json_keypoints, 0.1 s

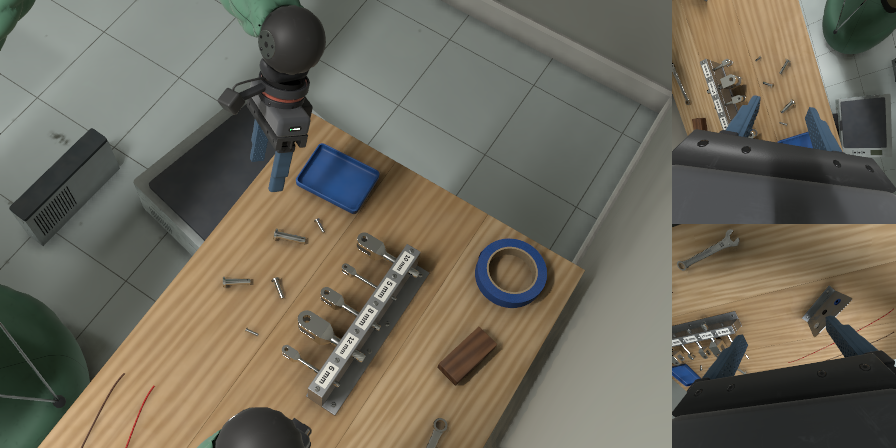R 824 143 221, 0 0 -100, 0 -100 0, 110. L 559 507 199, 8 -45 -89, -82 48 -32, 64. Camera 956 47 1268, -22 37 -90, 83 55 2
{"right": {"points": [824.4, 143.3, 340.8, 824.2, 208.0, 220.6, 824.3, 78.0, 221.0]}, "left": {"points": [549.7, 561.7, 305.2, 524.7, 527.5, 185.3, 593.2, 487.0, 212.1]}}

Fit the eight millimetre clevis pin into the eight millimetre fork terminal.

{"right": {"points": [824.2, 143.1, 340.8, 824.1, 207.9, 220.7, 824.2, 77.9, 220.9]}, "left": {"points": [545.7, 550.6, 280.3, 529.9, 498.1, 167.0, 598.9, 478.3, 192.0]}}
